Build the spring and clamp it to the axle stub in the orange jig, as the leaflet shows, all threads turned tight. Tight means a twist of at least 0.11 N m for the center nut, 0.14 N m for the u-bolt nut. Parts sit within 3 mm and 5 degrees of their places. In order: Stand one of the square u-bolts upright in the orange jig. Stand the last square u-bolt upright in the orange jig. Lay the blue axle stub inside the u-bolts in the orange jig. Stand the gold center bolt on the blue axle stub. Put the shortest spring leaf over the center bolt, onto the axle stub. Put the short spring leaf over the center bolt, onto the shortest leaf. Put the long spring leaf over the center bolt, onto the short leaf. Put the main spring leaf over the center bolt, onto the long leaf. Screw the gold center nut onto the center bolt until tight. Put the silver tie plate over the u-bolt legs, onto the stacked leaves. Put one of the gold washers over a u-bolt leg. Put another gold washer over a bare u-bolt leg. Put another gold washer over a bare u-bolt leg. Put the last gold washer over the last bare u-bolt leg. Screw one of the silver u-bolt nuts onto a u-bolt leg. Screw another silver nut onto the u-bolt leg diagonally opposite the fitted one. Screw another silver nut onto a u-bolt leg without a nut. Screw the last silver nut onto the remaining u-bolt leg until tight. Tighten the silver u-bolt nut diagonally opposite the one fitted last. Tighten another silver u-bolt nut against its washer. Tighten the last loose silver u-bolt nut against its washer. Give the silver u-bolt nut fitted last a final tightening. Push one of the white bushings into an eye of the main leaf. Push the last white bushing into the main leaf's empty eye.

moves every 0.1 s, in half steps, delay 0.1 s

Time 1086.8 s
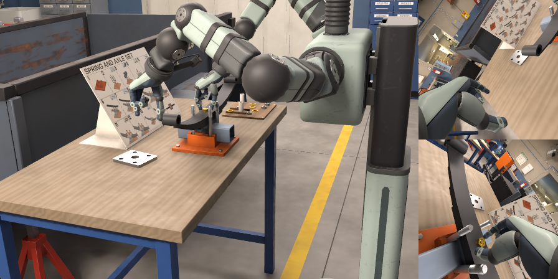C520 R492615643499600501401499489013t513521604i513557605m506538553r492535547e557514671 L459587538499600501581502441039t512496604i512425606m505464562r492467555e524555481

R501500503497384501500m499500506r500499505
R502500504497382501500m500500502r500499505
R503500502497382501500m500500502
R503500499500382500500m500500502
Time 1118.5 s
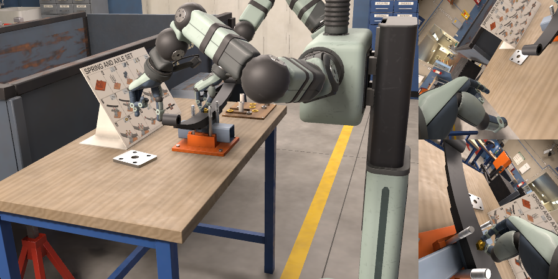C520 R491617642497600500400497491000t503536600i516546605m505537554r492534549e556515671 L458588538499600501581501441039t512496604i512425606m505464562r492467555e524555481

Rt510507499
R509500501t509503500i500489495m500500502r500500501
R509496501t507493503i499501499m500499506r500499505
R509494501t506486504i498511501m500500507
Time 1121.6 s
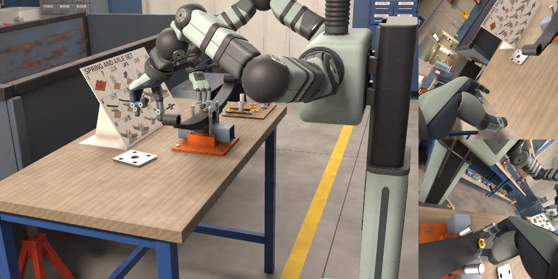C520 R492616642503600496535495406015t513520605i512559606m505537562r492534555e542532677 L458588538499600501581502441039t512496604i512425606m505464562r492467555e524555481

R506502502500468500500
R506500502500490500500
hold
hold
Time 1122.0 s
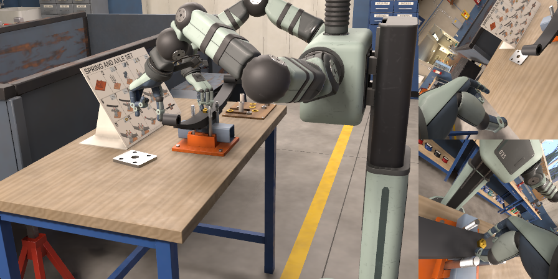C520 R492617642503600496556495417015t513521605i512559606m505537562r492534555e537537671 L459587538499600501581502441039t512496604i512425606m505464562r492467555e524555481

hold
R502502501500476500500t500501500i500496500
R502502501500456500500t500505500i501493500
R502502501500466500500i501493500
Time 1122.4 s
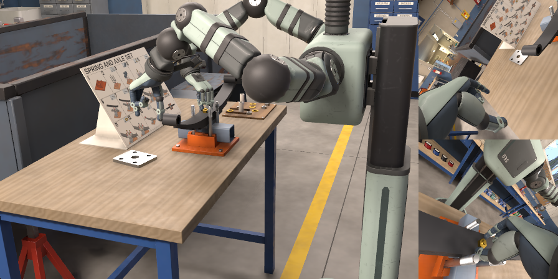C520 R492617642504600497565495424013t513521604i512557606m505537562r492534555e536537670 L459587538499600501581502441039t512496604i512425606m505464562r492467555e524555481

Rt499504500i501493500
R503502502500500500500t499504500i500496500
R503502502500504500500t499504500i500498499
R503502502500512500500t499505500
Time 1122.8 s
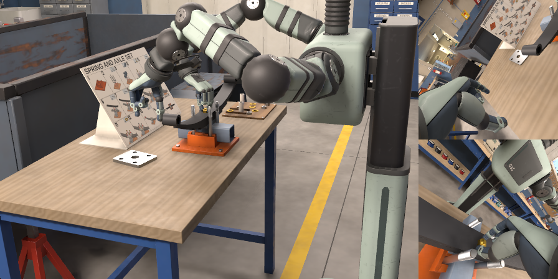C520 R492617642504600497572495431007t513525605i513553607m505537562r492534555e534539667 L459587538499600501581502441039t512496604i512425606m505464562r492467555e524555481

R503502502500524500500t500502500i501496499
R504504500500556500500t501507498i502488497m500500499r500500499
R504504500498588499500t502514495i503481494m500500497r500500497
R504504500498604499500t503519493i503477491
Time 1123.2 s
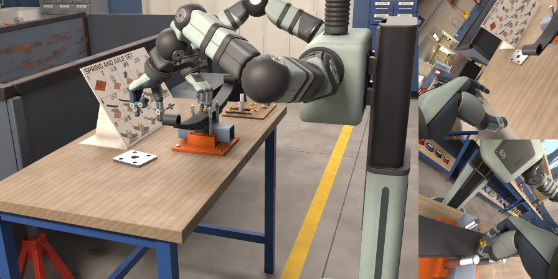C520 R492617642503600497549496413005t511526605i514552606m505537562r492534555e537536671 L458588538499600501581502441039t512496604i512425606m505464562r492467555e524555481

R503502502500606500500t505519493i503479492m500500497e562466559
R503502502500608500500m500500497r500500498
R503502502500602500500t508518494r500500498
R503502502500564500500m500500497r500500498
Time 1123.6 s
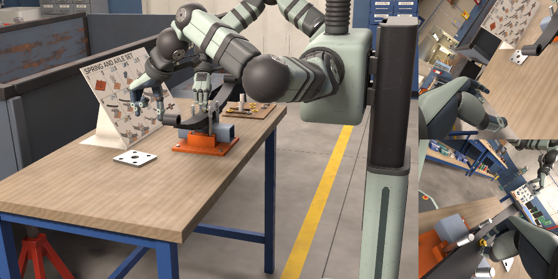C520 R492617642501600496475497403004t510527604i513551606m505537558r492534552e549529682 L459587538499600501581502441039t512496604i512425606m505464562r492467555e524555481

R503502502500524500500
Rt507519493i504480492m500500498r500500498
Rm500500498
hold
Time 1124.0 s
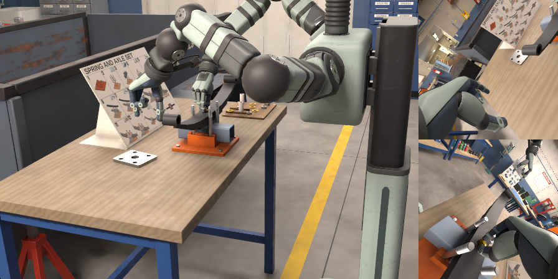C520 R492617642500600497458497409004t511527604i513550606m506537556r492534550e554526684 L458588538499600501581501441039t512496604i512425606m505464562r492467555e524555481

R504502500499506502500t505522491i504478490m500500498r500501498
R503504502500532500500t505526489i505474488m500501498
R503504502500554500500t505527488i505473487
R504504500500542500500t506526488r499501499
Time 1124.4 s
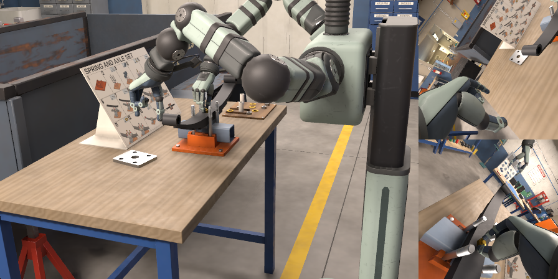C520 R492617642499600497449497414004t512527604i514550606m506537553r492535548e555525685 L458587538499600501581501441039t512496604i512425606m505464562r492467555e524555481

hold
R503504502
hold
hold
